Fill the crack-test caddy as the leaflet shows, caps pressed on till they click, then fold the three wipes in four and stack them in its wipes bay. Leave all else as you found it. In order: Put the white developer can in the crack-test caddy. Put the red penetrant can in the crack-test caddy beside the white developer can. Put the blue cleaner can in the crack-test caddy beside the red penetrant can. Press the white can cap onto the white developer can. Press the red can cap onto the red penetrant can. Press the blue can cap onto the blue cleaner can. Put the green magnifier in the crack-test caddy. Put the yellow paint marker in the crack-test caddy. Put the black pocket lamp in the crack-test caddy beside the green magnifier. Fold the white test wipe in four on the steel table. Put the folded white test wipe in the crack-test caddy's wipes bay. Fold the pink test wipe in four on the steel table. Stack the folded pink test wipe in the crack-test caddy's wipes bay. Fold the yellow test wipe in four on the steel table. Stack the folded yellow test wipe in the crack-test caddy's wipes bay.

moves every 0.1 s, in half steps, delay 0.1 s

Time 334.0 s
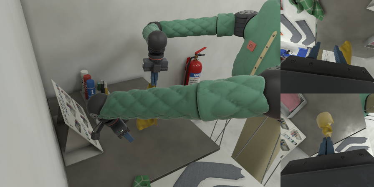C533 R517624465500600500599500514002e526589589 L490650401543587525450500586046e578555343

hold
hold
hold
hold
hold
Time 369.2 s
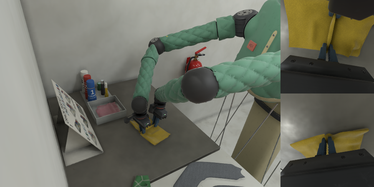C533 R507711470513599510439500579008e531617580 L526711484487599490439500579009e550580391

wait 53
R504502499 L504502499
R504500499 L504500499
R502498500 L504498499
R502496500 L504496499
hold
R504496499
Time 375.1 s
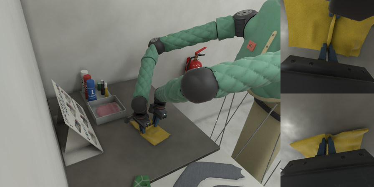C533 R507711470513599510439500579003e531616580 L525710484487599490439500579008e550580391

R504496499500500500495
hold
hold
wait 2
R502496498 L502496498
R502492498 L502492498
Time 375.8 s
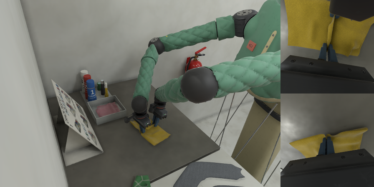C533 R507710470513599510439500579002e531616580 L526710484487599490439500579007e550580390

R502488500 L504488499
R502484500 L504486499
R502482500 L502484500500500502490
R502482498 L502482500
R502474500 L504474501500500500500
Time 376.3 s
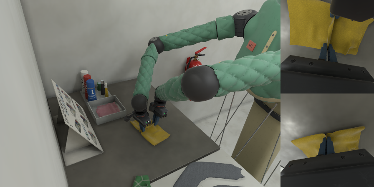C533 R507707470513599510439500579002e531615581 L525707484486599490439500579003e550577390

R502464500 L502464502
R500456502 L502458500e500476498
R500454502 L502456500
R500460500 L502460500
R502472500 L502470500
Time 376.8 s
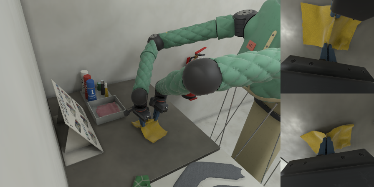C533 R507697470513599510439500579002e530610584 L526697485487599490439500579003e550570388

R502484500 L500482500
hold
hold
hold
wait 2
R500480500 L502482500500502500500
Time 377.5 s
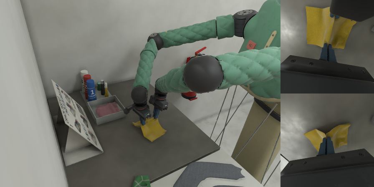C533 R507696471513599510439500579002e530610584 L525695485487599490439500579003e550569388

R496462503500502500500 L500462502500504500500
R495440505500506500500e492474502 L496440503500506500500
R492428510500508500500e491466506 L495428505500506500500
R483422518502508500500 L488424513500506500500
R476430523500510500500 L481430518500510500500
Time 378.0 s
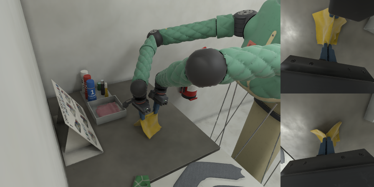C533 R505683473513599509442500582002e528602588 L524683486486599490442500582003e551559387

R471446528498518498500 L479446516498520498500
R468460535496528499500 L478462514496528499500e496476519
R467470537496534499500 L478472514494534499500
R465474540494536499500 L476474515494534499500
R463476542494536499500 L475476517494534499500
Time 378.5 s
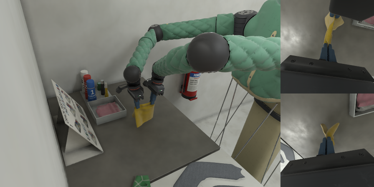C533 R496671481516599503462503592002e531598598 L517672490485598490462504592003e550551391

R462478544494534499500 L471476518494536499500
R460476545494534499500e512496532 L467478519494536499500
R458478547494536499500 L465478519494536499500
R460480545494536499500 L465480517494534499500
R460482545494536499500 L460480516494536499500
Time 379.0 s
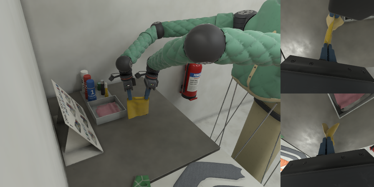C533 R485666493516598492493509599002e536597610 L508666496483598489493510599003e549548397

R460484543494536499500 L458482514494536499500
R457484539494536499500 L456484513494534499500
R449486541490534502500 L446486515490534502500
R439486543487532505500e510502518 L434488517487534505500
R433488542487532507500 L428490516487532507500
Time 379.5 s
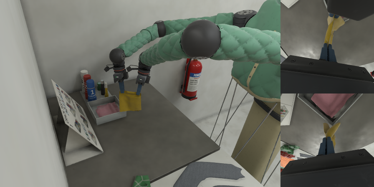C533 R472663505512597480524517596002e540597620 L495663500480597488524517596003e547547405

R430490536487534507500 L423492513487532507500e487516556
R432494530487532507500 L422494505487532507500
R432496526485532507500 L421494501485532507500
R430496518485532507500 L420494496485532507500
R427496510487530509500 L415496492487530509500
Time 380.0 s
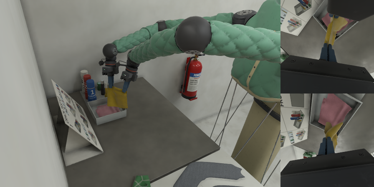C533 R453662514499594466550530581002e543599623 L473662503471594483550530581003e545548416

R424498499488526511500e483516465 L411498483490526510500
R418500490488524513500e477516454 L407500475488524513500
R415498482488522513500e472520442 L404500468488522513500
R416500478490522512500e471524434 L403500464488520513500
R417500474490522512500e470522431 L405500462490520512500
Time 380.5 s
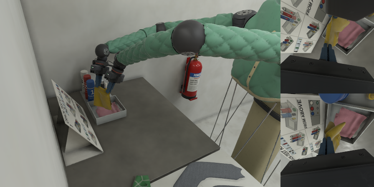C533 R431663513483589458563543565002e539601615 L449663498459589481563543565003e543554421

R421500473490520512500e472522428 L411500463490520512500
R435498478490518510500e475520434 L426498466492518512500
R456498482493514507500 L448498476494512509500
R478496490497508507500 L473496487
L493496495498502502500
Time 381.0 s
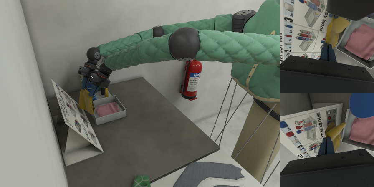C533 R414664508470584455568552551002e535604606 L429664491449584481568552552003e543559424

hold
R504494499
L504496497
hold
hold
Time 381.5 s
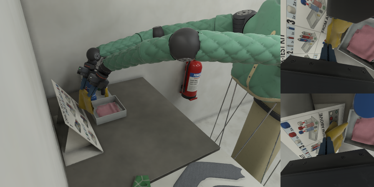C533 R414664508469584455568553551002e535604606 L429664490449584481568553551003e543559424

R502494498
hold
hold
hold
hold
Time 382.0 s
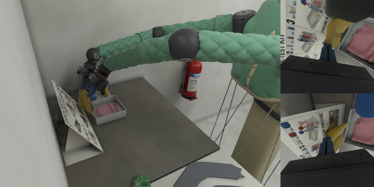C533 R414663508469584455568553551002e535603606 L428664490449584481568553551003e543559424

hold
hold
hold
R499502494500498500500 L501504494500498500500
R494512489500494500500 L496512493500494500500
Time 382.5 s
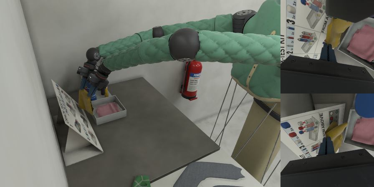C533 R413664507469584455568553552002e535604605 L428664490449584481567553552003e543559424

R491526485500492500500 L496526491500494500500
R493534487500494500500 L498534492500494500500
R505538493 L507538495
R516536501 L516534501
R535528513498508502500 L531530510498508502500
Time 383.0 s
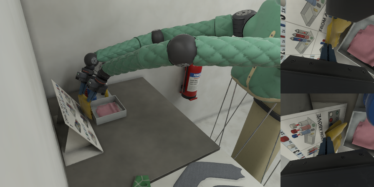C533 R413674506471584454566552554002e535609601 L428674489450584479565552554003e542566427

R549520523496514503500e518516531 L540520517499514504500
R555516530496516503500 L545514520499516504500
R555510530499516504500 L547514521496516503500
R554512528499516504500 L545514522496516503500
R552518528496514503500 L543516522497514505500
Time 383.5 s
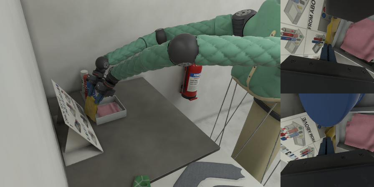C533 R426678513462582457570556544002e543610617 L439679495445582484570556544003e542563424

R550522525496510503500 L541520520499512504500
R548522525498508502500 L543524522498508502500
R548526525498506502500 L543526522498506502500
R543526522498504502500 L543528522498506502500
R536524519498504502500 L534524516
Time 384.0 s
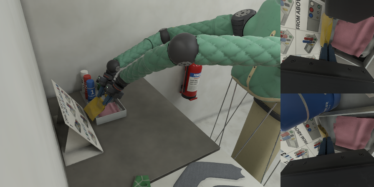C533 R437686520457580458572558538002e552613628 L449686501441580487572559538003e542564425

R527516511e505508503 L525516511500502500500
R515506505 L513506504
R508500498
L504498497
hold
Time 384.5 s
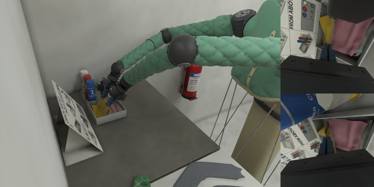C533 R441689522457580458572559537002e553613631 L452689502441580488572559537003e542566426

hold
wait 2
R504496499 L506494499
R504496499
L504496497
hold
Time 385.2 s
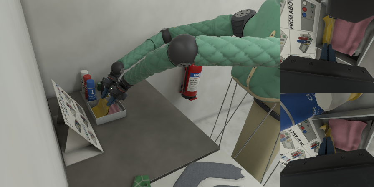C533 R441688522457580458572559537002e553613631 L452688503441580488572559537003e542565426

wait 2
R511500502502500498500 L511502502
R518506507 L518508507502500498500
R525514513503500495500 L527516513503500495500
R532522516505500493500 L532520516503500493500
R534522516504500491500 L532522516504500491500
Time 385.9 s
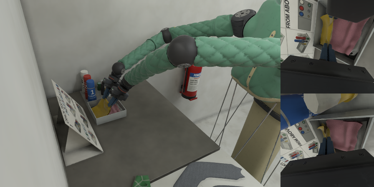C533 R444691524459581459574556538002e555613633 L456691505443582489573556538003e542567427

R531522514506502489500 L529522515506500489500
R527522513508500488500 L527522511508500488500
R525524511507500486500 L525524511507502486500
R520522510507500486500 L520522510507502486500
R518520509507500486500 L518520509507500486500
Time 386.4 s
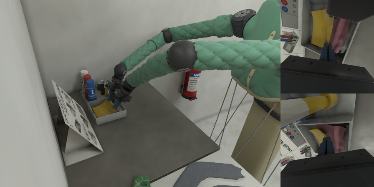C533 R451698528468587464579546540002e556614634 L462698509452588494579546540003e542573426

R515514505506500487500 L515514505506500489500
R511510504506500491500 L513510504506500491500
L509504502
R504498499502500498500 L504498499502500498500
hold
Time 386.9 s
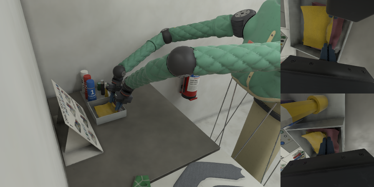C533 R453702530475591468582537543002e554614632 L465702510459591498582538543003e542576424

hold
R504496497500500500512 L504498499500500500511
Le500516518
hold
R502496500
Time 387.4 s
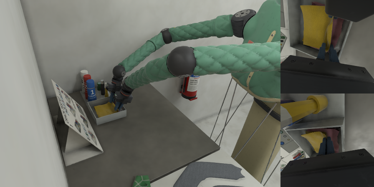C533 R453702529476591468583537543013e554614632 L465702510460591497582537543014e542575425

hold
L504496497
hold
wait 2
R506492499 L504490499
R508486500 L508484500
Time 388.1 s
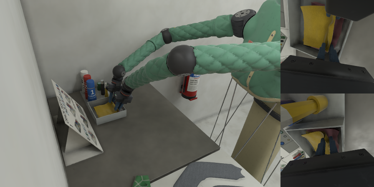C533 R453702530476591468583537542014e554614632 L465702510460592497582537543014e542574425

R511478502 L511478502
R511472504 L513474504
R511470504 L513470504
R513470504 L513470504
R513470502 L513470502
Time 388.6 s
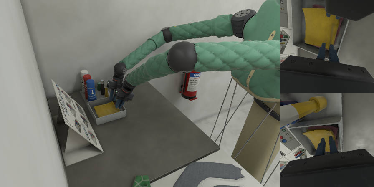C533 R456696531476591468583537542014e556611635 L467696511460591498582538542014e542569424

R513466502 L513468502
R516452501503500495500e489480496 L516454501503498495500
R518438500506498491500 L522438500504498489500
R522428498508496488500 L526430499506496489500
R522432498506496489500 L525432501506496489500
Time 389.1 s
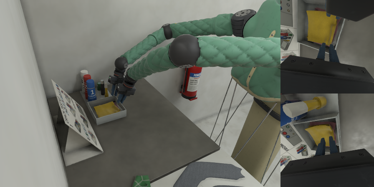C533 R459685531480593470584533544014e556604638 L471685512464593499584533544014e543561419

R520442498504496491500 L520444500506496491500
R514460499505498493500 L515460501505498493500
R508478500 L508476500
hold
L504498497
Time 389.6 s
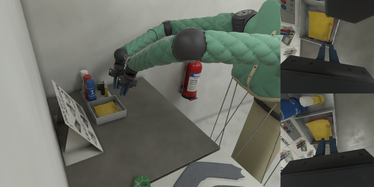C533 R462674531486595473585526547014e555601639 L474674512470595502584526547014e544556415

hold
hold
R504494497
hold
L504498497
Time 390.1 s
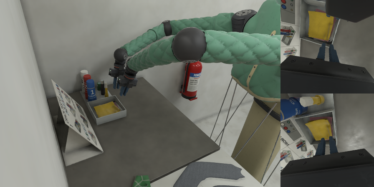C533 R462674531486595473585526547014e555601639 L474674512470595502584526547014e544556415

R502496498
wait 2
R504496497
R509496496502498498505 L509494494502498498505
R517494495503498495500 L519494484503492495500
R528492488507498493514 L531492473504484491515
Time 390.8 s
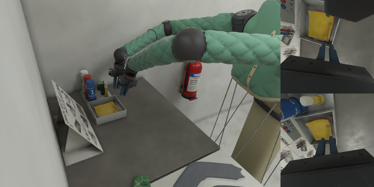C533 R463674531487596473584524548015e555601638 L475674511471596502584525548014e544556413

R540490484512498489500 L544490465507478486500
R546490483514496487510e474494471 L549490460509474484509
R547490482516496487500 L553490457509472482500
R549490482514496487509 L555490459509472482510
R554492483513496485500 L555490459511472482500e511512453
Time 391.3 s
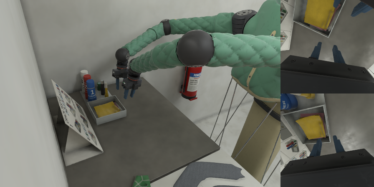C533 R473673527498599484585510552047e551598635 L487673502483598503574510567047e547555399

R556494483512498487509 L558490454507474484509
R563494477511498492500 L567488446504470487500
R571498476508498498508 L574488441502470491508
R574496473506500501500 L577488436501470494500
R575498475504500501508e497506495 L579490433499470494508
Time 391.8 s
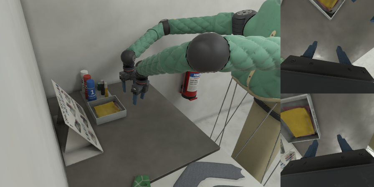C533 R489672522504600493584500554064e551598634 L503671489492600506554499584065e553551383

R577500475504500501500e497506495 L579490433497470495500e523484453
R577502475505500503508e497506495 L579490433497470496508
R577502475 L577490438497470496500
R577502475502500502508 L579492435499470494508
R580502474504500501500 L581492433499470494500
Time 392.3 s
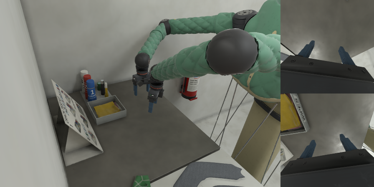C533 R509673516502600496585500553088e551599635 L523668472495600502529499596088e562545368

R580502472504500501508 L581490433499470494508e536492444
R580502472504500501500 L581490433497470495500
R569500476504500501504 L570490443497472495503e535508448
R555500481502498502500 L557494456499478496500e535536442
R535498489 L535496473500488498500e527542452
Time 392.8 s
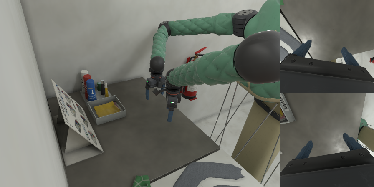C533 R528674509500600500585500553100e550602632 L542666456499600500503500600100e573544352

L516498487
R504498499
hold
hold
hold
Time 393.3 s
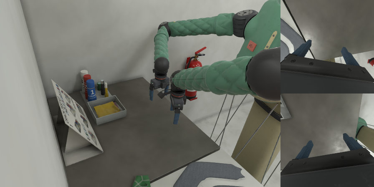C533 R530674509500600500584500554100e550603632 L545667454500600500499500600100e574547349

hold
R504498497
hold
R502500500
hold
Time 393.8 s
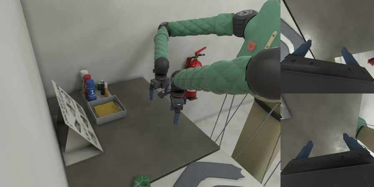C533 R530674508500600500584500554100e550603632 L545666454500600500499500600100e574547349

hold
hold
L504498499500498500500
hold
L502498500500500500500
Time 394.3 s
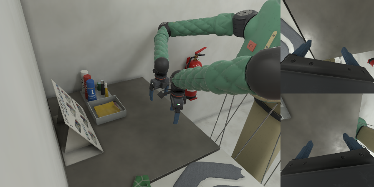C533 R530674509500600500584500554100e550603632 L545666454500600500499500600100e574547349

hold
hold
hold
hold
hold
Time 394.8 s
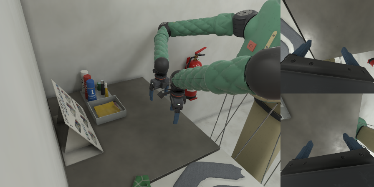C533 R530674509500600500584500554100e550603632 L545667454500600500499500600100e574547349

hold
hold
hold
hold
hold
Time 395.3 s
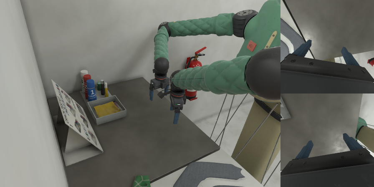C533 R530674509500600500584500554100e550603632 L545666454500600500499500600100e574547349

done
